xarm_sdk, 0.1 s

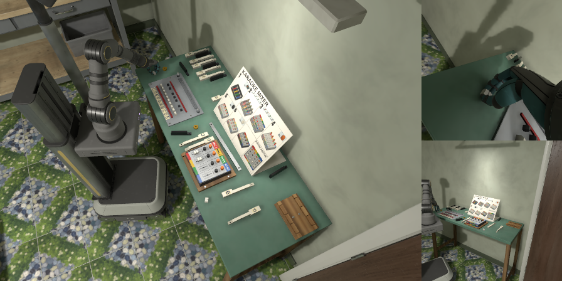R 239 418 15, 0 0 -100, 78 63 0, 9, tips 13 27 104, 20 49 105, 5 49 105. Base. Camera 497 -791 1247, 3 51 -86, 100 -5 1
arm.set_servo_cartesian([239.2, 417.6, 15.1, -180.0, 0.0, 128.9])
arm.set_gripper_position(98)
arm.move_thumb(13.2, 27.4, 104.1)
arm.move_index(19.6, 49.3, 105.2)
arm.move_middle(5.5, 49.3, 104.9)
base.move(0.0, 0.0, 0.0)

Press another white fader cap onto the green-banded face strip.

arm.set_servo_cartesian([239.4, 417.9, 22.1, -180.0, 0.0, 128.9])
arm.set_gripper_position(0)
arm.move_thumb(15.4, 50.3, 94.9)
arm.move_index(17.7, 38.3, 100.7)
arm.move_middle(4.2, 39.9, 100.5)
